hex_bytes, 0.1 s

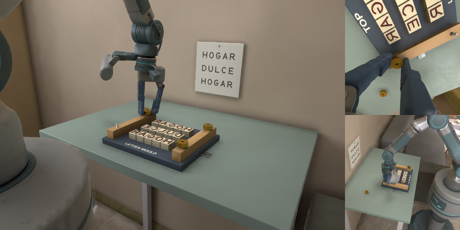R -92 254 781, -7 100 -2, -97 -7 -22, 26. Base. Camera 311, 1 32 95, 100 -2 0

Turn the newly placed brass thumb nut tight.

7DD8008007FC7CBABDD5A800800800
